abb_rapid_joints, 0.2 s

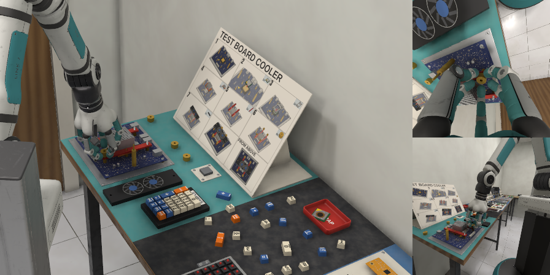R joints 14 24 125 -15 20 -46, 508 -135 56, 16 -13 -98, 70 71 2, 26, tips 0 -22 147, 20 -6 147, 12 17 146, -12 17 147, -20 -7 147. Torso joints 708. Base. Camera -953 -409 1085, 83 1 -56, 3 -100 4
MoveAbsJ [14.1,24.2,125.4,-15.1,20.1,-45.9], vmax, fine, tool0;
g_MoveTo 26.4;
Set_thumb [0.0,-21.7,146.9];
Set_index [20.0,-6.5,147.0];
Set_middle [12.3,17.2,146.3];
Set_ring [-12.3,16.7,146.9];
Set_little [-20.1,-7.1,146.9];
Set_torso [707.9];
Set_base [0.0,0.0,0.0];

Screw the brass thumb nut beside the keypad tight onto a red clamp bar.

MoveAbsJ [14.1,24.2,125.2,-15.3,20.4,-72.8], vmax, fine, tool0;
Set_thumb [0.0,-20.9,146.9];
Set_index [20.3,-5.8,147.0];
Set_middle [12.2,17.1,147.1];
Set_ring [-12.3,16.9,147.0];
Set_little [-19.7,-7.0,146.6];
Set_base [0.1,0.0,0.0];
